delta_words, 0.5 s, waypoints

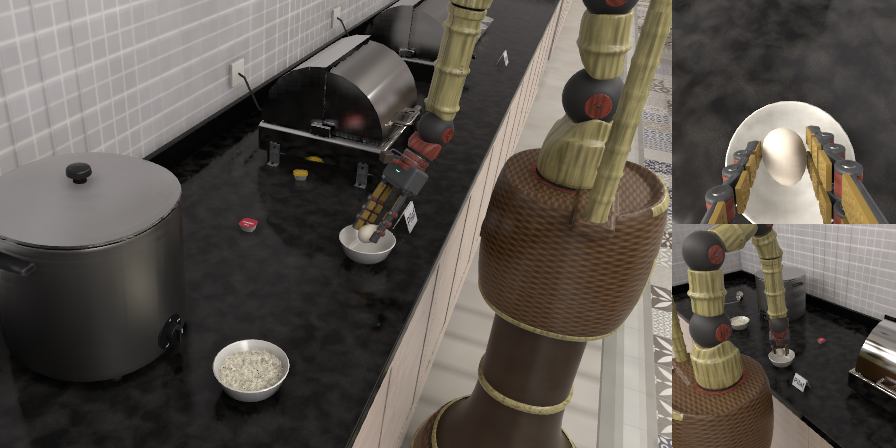R 141 804 1327, -47 83 -29, -51 1 86, 44. Camera 887, 4 51 86, 100 -7 0

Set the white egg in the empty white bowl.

R left 1 down 43 away 1 tipaway 0 open 15
